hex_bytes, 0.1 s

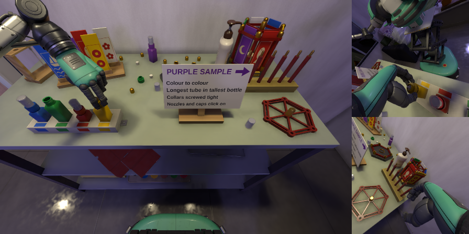R 526 169 368, 0 100 -1, -49 0 87, 38, tips 15 20 124, 23 73 125, 6 73 125, -10 40 66, -21 39 60. L -241 306 298, 1 100 1, -79 0 62, 24, tips 15 -27 124, 24 -66 125, 5 -67 125, -10 -42 56, -22 -42 51. Base. Head 0 40. Camera 1219, 0 79 61, 100 0 0

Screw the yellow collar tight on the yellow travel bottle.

80080080080080080099F8008008008008008008008008008008008008008008008047FD8007FF7FF732B9E7FD80D8018037EC8018007E4803800800800800800800800800800800800
